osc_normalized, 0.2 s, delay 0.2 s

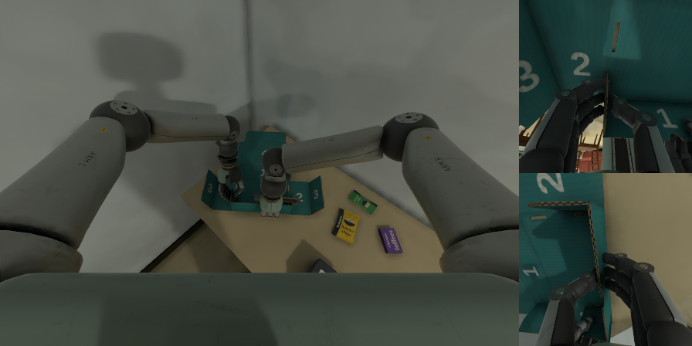R 422 -40 61, 11 0 -99, -99 6 -11, 0, tips 0 -12 143, 23 3 145, 0 3 146, -23 3 145. L 485 112 47, -33 1 -94, -4 -100 1, 0, tips 0 8 144, 23 -8 147, 0 -7 147, -23 -6 145. Base. Head 0 57. Camera 121 0 774, 54 0 -84, 0 -100 0

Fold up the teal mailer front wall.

[0.031, -0.002, -0.002, 0.002, 0.110, 0.002, 1.00, 0.000, 0.000, 0.000, 0.000, 0.000, 0.000, 0.000, 0.000, 0.000, 0.000, 0.000, 0.000, -0.002, 0.000, 0.001, 0.000, 0.000, 0.000, 1.00, 0.000, 0.000, 0.000, 0.000, 0.000, 0.000, 0.000, 0.000, 0.000, 0.000, 0.000, 0.000, 0.000, 0.000, 0.000, 0.000, 0.000]
